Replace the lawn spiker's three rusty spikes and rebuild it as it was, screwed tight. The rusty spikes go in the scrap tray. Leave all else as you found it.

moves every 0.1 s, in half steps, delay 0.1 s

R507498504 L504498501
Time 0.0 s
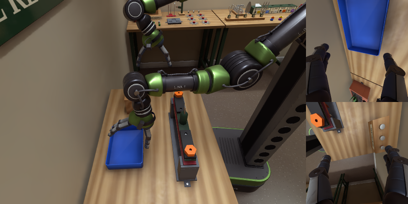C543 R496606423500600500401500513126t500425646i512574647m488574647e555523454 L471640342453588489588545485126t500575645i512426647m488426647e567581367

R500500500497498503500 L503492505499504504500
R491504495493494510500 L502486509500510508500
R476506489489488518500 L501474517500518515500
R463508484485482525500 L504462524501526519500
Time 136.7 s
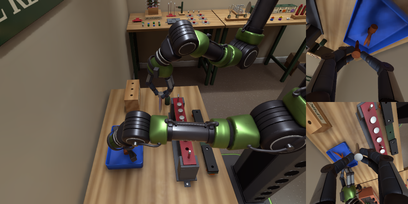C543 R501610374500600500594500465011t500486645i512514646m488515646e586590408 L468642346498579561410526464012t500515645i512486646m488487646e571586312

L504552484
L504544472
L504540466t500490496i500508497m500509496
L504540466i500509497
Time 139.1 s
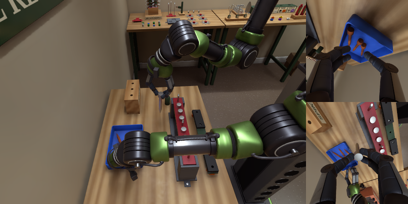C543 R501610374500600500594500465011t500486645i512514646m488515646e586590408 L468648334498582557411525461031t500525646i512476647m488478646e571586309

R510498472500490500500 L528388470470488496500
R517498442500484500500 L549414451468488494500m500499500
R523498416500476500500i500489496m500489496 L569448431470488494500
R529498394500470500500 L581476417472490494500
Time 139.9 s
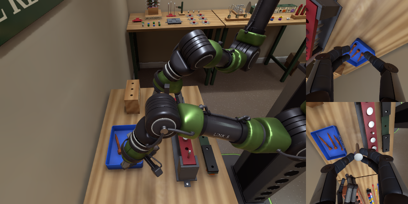C543 R507610350500600501599500489011t500486645i512514646m488515646e584588401 L486626313497596527419513443032t500525646i512476646m488476646e587591309

R575502419498464500500 L587498413472492494500
R577502445498470500500 L585498417474490496500
R566502467498478500500 L579500423476490496500
R544500484498486500500 L567498437480492496500
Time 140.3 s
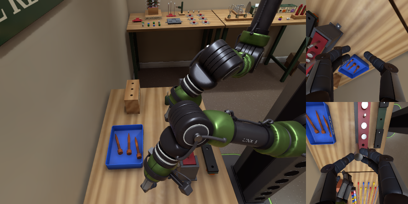C543 R519611334500600501599500511011t500486645i512514646m488515646e587588398 L501626297498599511423506437032t500525646i512476646m488476646e599592309

R524500496 L551498453484496496500
L530498470490498498500
L516500486
hold
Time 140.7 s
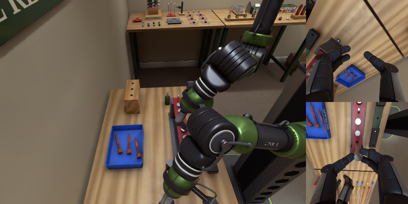C543 R525611332500600500599500517011t500486645i512514646m488515646e589589399 L511626287500600501425501434032t500525646i512476646m488476646e607593310

hold
hold
hold
hold
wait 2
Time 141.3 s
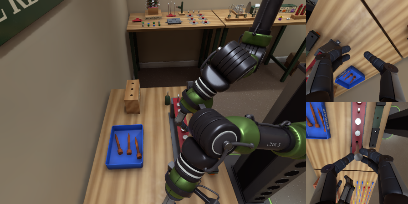C543 R525611332500600500599500517011t500486645i512514646m488515646e589589399 L511626287500600500425500434032t500525646i512476646m488476646e607593310

hold
R504514502
R506530502
R506550502
R504564502500498500500
R502580502
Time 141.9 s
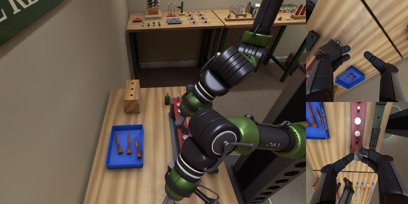C543 R525616332500600500599500517011t500486645i512514646m488515646e590589401 L511626287500600500425500434032t500525646i512476646m488476646e607593310

R500590502
R500584502
R500570502
R502552502 L502498502
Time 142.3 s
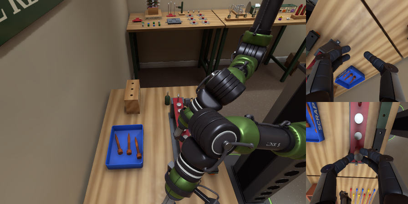C543 R525630332500600500598500517011t500486644i512514646m488515646e592590403 L511626287500600500425500434032t500525646i512476646m488476646e607593310

R502538502
R504522502
hold
hold
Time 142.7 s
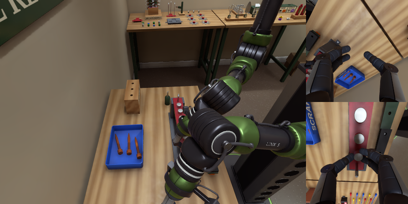C543 R524638332500600500598500517011t500486645i512514646m488515646e593591404 L511626287500600500425500434032t500525646i512476646m488476646e607593310

hold
R502498500500502500500t500509497i500492497m500492497 L502498502500498500500t500504500i500496500m500496500
Rt500503499i500497499m500497499 Lt500511500i500489500m500489500
Rt500499500i500501500m500501500
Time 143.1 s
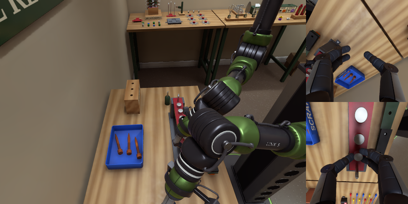C543 R524639332500600500599500517011t500486645i512514646m488515646e593591404 L511626287500600500425500433033t500526646i512475646m488475646e607593310

R502494502t500498500i500502500m500502500 L502494502
R502476502500498500500t500497500i500504500m500503500 L502476502
R502452506t500497500i500504500m500504500 L504456506498504500500
R504434520500502500500t500487500i500512500m500512500 L510446522500514500500
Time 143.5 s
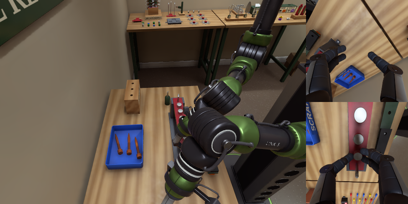C543 R524638332500600500599500517017t500483645i512516646m488517646e593591404 L511625287500600500426500433053t500536646i512466647m488466646e607593310

R508428542500508500500t500482500i500517500m500517500 L517448544500526500500
R511448578500510500500 L529472576500536500500
R515472608500510500500t500492500m500508500 L539496602500540500500
R519492628500510500500 L547516619500542500500
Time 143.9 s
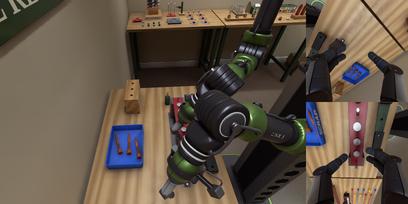C543 R525627338500600500599500514048t500467645i512531646m488532646e594591407 L513617293500600500418500443053t500536645i512465646m488465646e608593310

R518498634500510500500 L549522623500542500500
R518500634502510500500 L549524623500542500500
R521500628502510500500 L547524623502542500500
R541502614502508500500 L547526621502542500500
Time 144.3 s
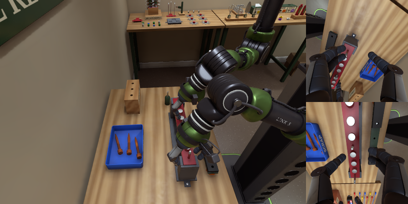C543 R528626361500600500600500508053t500464645i512534646m488535646e605593420 L521620314500600499406500466053t500536645i512465646m488465646e619592307

R567508597502506500500 L551526617502542500500
R593522565500504500500 L569526603502536500500
R604540535 L587526583502528500500
R584572513 L605532551502516500500
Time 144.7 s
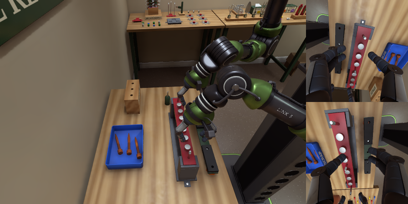C543 R537627378500600500600500504053t500464645i512535646m488535646e620590433 L530625334500600499401500490053t500536645i512465646m488465646e623590301

R552600503 L608546525
R524614498 L582576507
R508610498 L548602501
R502590500 L520616500
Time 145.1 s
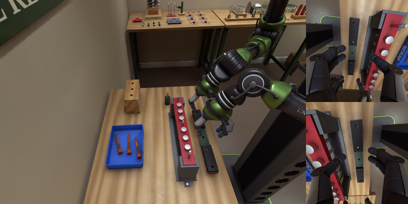C543 R549642380500600500600500503053t500464645i512535646m488535646e626587442 L547633341499600499400499497054t500536645i512465646m488465646e632586288

R500566502 L506612500
R500536502 L502590502
L502564502
L502534500
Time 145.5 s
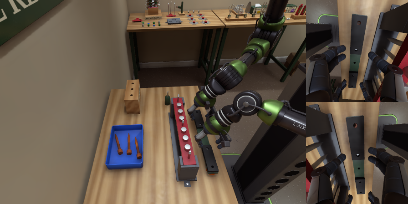C543 R549656380500600500600500503053t500464645i512535646m488535646e626587442 L550652341500600499400500497054t500536645i512465646m488465646e632586286

L502514500
hold
hold
R500500500
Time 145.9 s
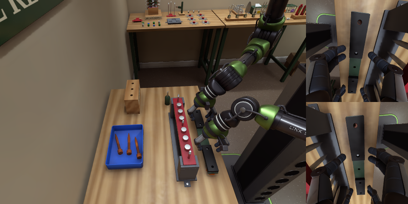C543 R549656380500600500600500503053t500464645i512535646m488535646e626587442 L550656341500600500400500497054t500536645i512465646m488465646e632586287

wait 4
R500500500 L500500498
hold
L500500498
hold
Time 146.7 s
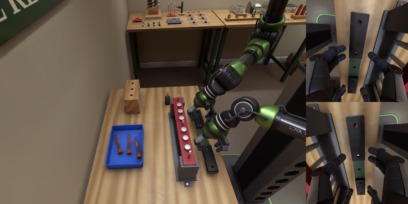C543 R549656380500600500600500503053t500464645i512535646m488535646e626587442 L550656341500600500400500497054t500536645i512465646m488465646e632586287

hold
R502514498 L502514500
R504528498500502500500 L502528498500502500500
R504538498 L502536498
R502536498 L502536498
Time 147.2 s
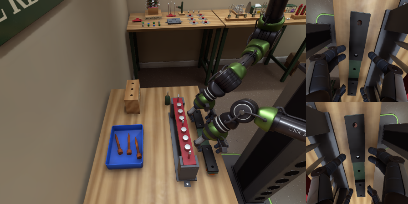C543 R549659380500600500600500503053t500464645i512535646m488535646e625588442 L550659341500600500400500497054t500536645i512465646m488465646e632586287

R500534498 L502534500
R500530500 L502530500
R502520500 L502520500
hold
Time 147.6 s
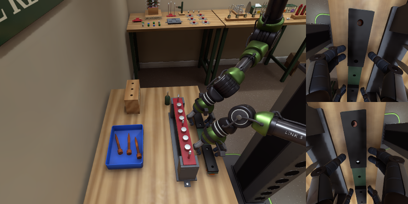C543 R549665379500600500600500503053t500464645i512535646m488535646e624588441 L550665341500600500400500498054t500536645i512465646m488465646e631586288

hold
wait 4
R500500500500502500500t500508500i500492500m500492500 L500500500500502500500t500492500i500508500m500508500
Rt500512500i500488500m500488500 Lt500488500i500512500m500512500
Rt500511500i500489500m500489500 Lt500491500i500508500m500508500
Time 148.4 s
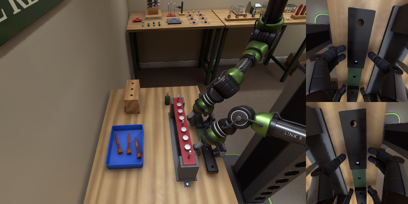C543 R549666379500600500600500502050t500466645i512533646m488533646e624588441 L550666341500600500400500498051t500535646i512467647m488467646e631586288

Rt500508498i500494499m500494499 L500498500500498500500t500491498i500507499m500507499
R500498500500498500500t500518493i500487496m500487496 Lt500481493i500514496m500513496
R500496500t500529487i500478492m500478492 L500496500t500470487i500523492m500523492
R502478500t500530486i500475491m500476491 L502478500t500470486i500525491m500525491
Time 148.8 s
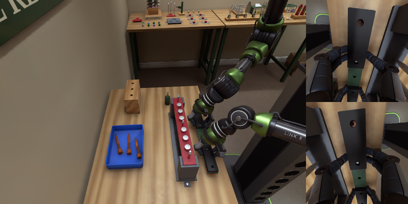C543 R549666379500600500600500502035t500474645i512526647m488526646e624588441 L550666341500600500400500498035t500526645i512474647m488474647e631586288

R502456500t500531486i500473490m500473490 L502456500t500469486i500528490m500528490
R502428500 L502428500t500470487
R502406500 L500406500
R502390500 L500390500
